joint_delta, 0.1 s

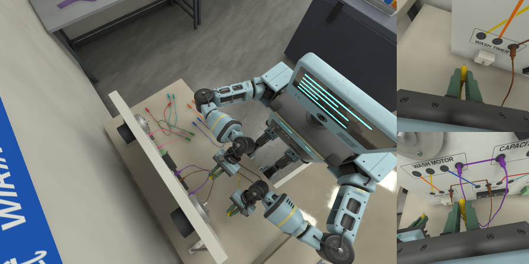R joints 106 30 -73 121 44 -97 76, 537 -90 298, 74 5 -67, 7 -100 0, 12. L joints 111 27 -101 111 42 -83 96, 558 90 157, 67 6 -74, 8 -100 0, 11. Torso joints 444. Base. Camera 657 -27 1133, -22 -30 -93, -80 60 -1

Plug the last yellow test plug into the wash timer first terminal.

R489497486442472526493489 L482476479431422577476489 B500500500
